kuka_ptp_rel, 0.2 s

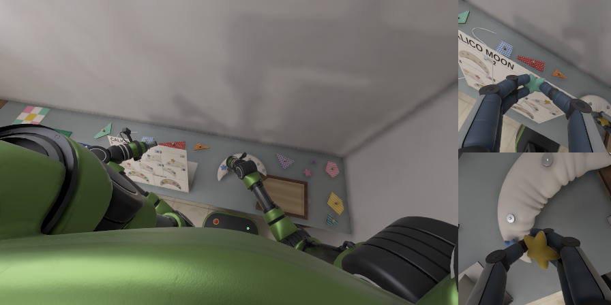R joints -38 -6 91 14 -40 149, 426 50 87, 18 2 -98, -51 -85 -11, 0, tips 0 -4 143, 12 2 144, -12 -1 144. L joints 62 -11 131 63 -110 69, 368 436 332, 57 15 -81, 40 -91 11, 14, tips 0 16 145, 12 -15 147, -12 -15 146. Torso joints 761. Base. Head 11 64. Camera 92 13 985, 43 8 -90, 19 -98 0

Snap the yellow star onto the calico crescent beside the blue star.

R: PTP_REL {A1 -0.74, A2 -5.86, A3 3.59, A4 1.17, A5 5.38, A6 -1.32}
R: GRIP(0.2)
R: SET_middle({middle_x 0.0, middle_y 0.9, middle_z 0.3})
L: PTP_REL {A1 -0.05, A2 0.01, A3 -0.01, A4 -0.03, A5 0.03, A6 0.02}
L: GRIP(0.0)
